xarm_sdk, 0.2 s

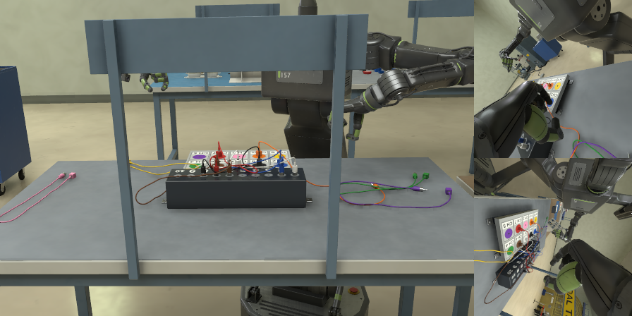R 396 -367 271, 65 57 -51, -65 76 1, 13, tips 15 27 124, 15 66 125, 6 43 74, -10 40 66, -22 39 59. L 309 198 147, 4 -27 -96, 34 91 -24, 18, tips 17 -23 106, 17 -68 108, 6 -44 74, -10 -40 66, -21 -39 60. Base. Camera 1660 532 530, -85 -42 -31, -44 90 -2
right.set_servo_cartesian([396.2, -367.4, 270.8, 178.5, 59.5, -140.6])
right.set_gripper_position(114)
right.move_thumb(15.1, 27.1, 124.4)
right.move_index(15.3, 66.5, 125.1)
right.move_middle(6.5, 43.5, 74.4)
right.move_ring(-9.6, 39.9, 66.5)
right.move_little(-21.7, 39.1, 59.2)
left.set_servo_cartesian([308.9, 198.0, 147.0, -165.9, 7.1, 161.3])
left.set_gripper_position(159)
left.move_thumb(16.9, -23.2, 106.5)
left.move_index(17.1, -68.3, 107.6)
left.move_middle(6.4, -43.9, 74.3)
left.move_ring(-9.6, -40.1, 66.1)
left.move_little(-21.0, -38.9, 59.7)
base.move(0.0, 0.0, 0.0)

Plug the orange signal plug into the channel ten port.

right.set_servo_cartesian([396.3, -367.6, 270.8, 178.6, 59.6, -140.6])
right.set_gripper_position(113)
right.move_thumb(15.1, 27.4, 124.3)
right.move_index(15.1, 66.1, 125.1)
right.move_middle(6.3, 43.7, 73.9)
right.move_ring(-9.5, 39.9, 66.5)
right.move_little(-21.5, 39.1, 59.3)
left.set_servo_cartesian([320.9, 242.5, 139.8, -167.6, -3.2, 168.7])
left.set_gripper_position(148)
left.move_thumb(17.0, -23.7, 106.0)
left.move_index(17.1, -67.9, 107.6)
left.move_middle(6.3, -43.8, 74.3)
left.move_ring(-9.6, -40.2, 65.3)
left.move_little(-20.7, -38.8, 59.7)
base.move(0.0, -0.1, 0.0)
